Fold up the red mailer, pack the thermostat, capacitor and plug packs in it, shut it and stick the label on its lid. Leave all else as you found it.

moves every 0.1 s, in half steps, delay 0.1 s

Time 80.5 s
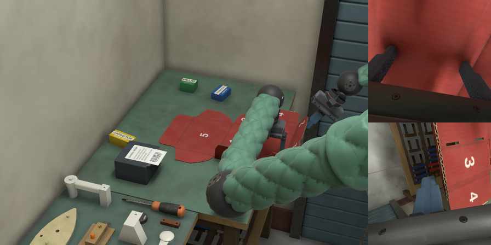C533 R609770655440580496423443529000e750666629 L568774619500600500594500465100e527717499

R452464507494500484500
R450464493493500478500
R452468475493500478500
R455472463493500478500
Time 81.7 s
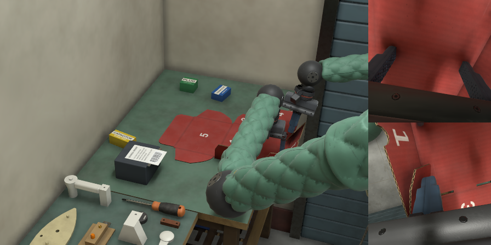C533 R593765635478596481408486536000e726686635 L568774619500600500594500465100e527717500

R456436562499500494500
R458440573499500494500
R459456579499500494500
R457474587498500492500 L501512498502500501500
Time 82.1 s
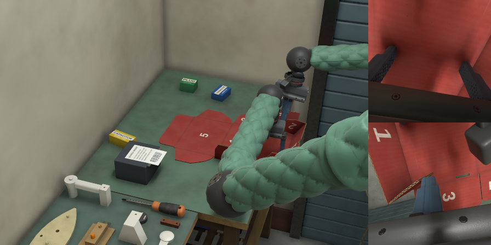C533 R584753649482596480407490536000e716688640 L568774619500600500594500465100e527717500

R454496587498500492500 L501510498504500508500
R451510588499500494500 L499506497506500516500
R451518588501500496500 L501504498507500522500
R452520586502502494500 L501504498509500523500
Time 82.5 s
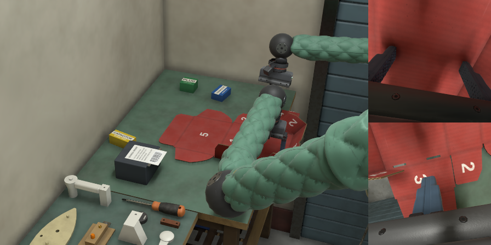C533 R575753665487597478407495536000e704692642 L568774619496600501594505465100e527716500

R453528577500502493500 L501504498509500523500
R458540563 L499504497509500523500
R473554533501500498500 L499504497509500523500
R487562508 L499504497510500521500
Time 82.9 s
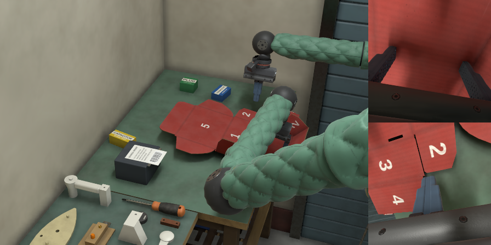C533 R566759682491597477407500537000e687697644 L568773619481598506592520466100e526715501

R496546488 L499504497507500514500
R501516481503500499500
R504480479
R508452477
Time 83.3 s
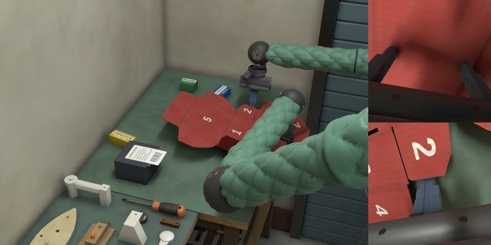C533 R564769681491597478407500537000e683701642 L569772619472595510589530466100e526715501

R507442468 L498508499500500500500
R498446456497500501500 L498510499499500497500
R483464446492500502500 L497512498497500491500
R468480443489500505500 L496514499495500482500
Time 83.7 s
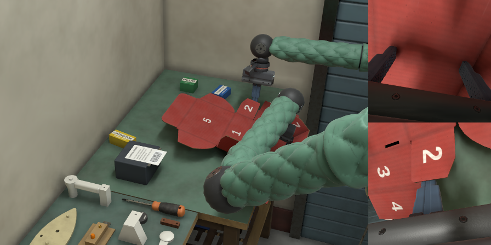C533 R564758675491597477407500537000e687698643 L569772619475596509590526466100e526715501

R462500446489500505500 L497516498493500478500
R461514450488500504500 L497516498493498478500
R466528453488500504500 L497516498493498478500
R473536453489500505500 L499516497493498481500
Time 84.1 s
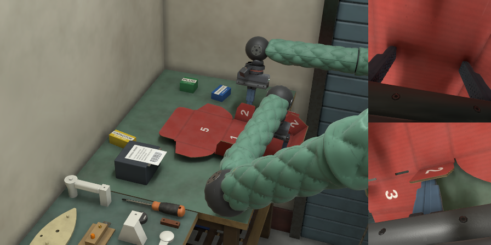C533 R557758665488595470407500537000e684702641 L568773619490599503593510465100e527716500

R479538452489500505500 L499514497495498489500
R479536448489500505500
R481530446492500504500
R481520449497500501500
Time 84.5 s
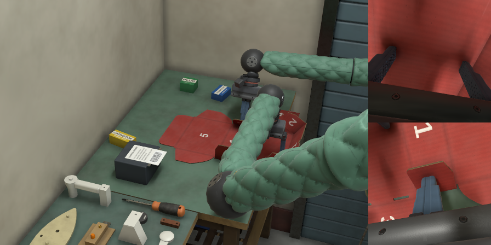C533 R552766656485592463407500537000e680708636 L568774619500600499594500465100e528717500

R496474481508500491500
R509428516517498482510 L499512497500500500500
R517408536521498480509
R518420534519498482533
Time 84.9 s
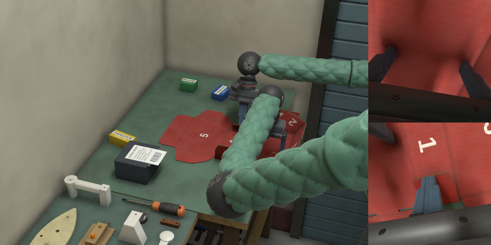C533 R551760653492595469407504536000e678705640 L568774619500600500594500465100e528717500

R516444527514500486500
R510466521508500491540
R507482514506498494531
R509480516505498496537
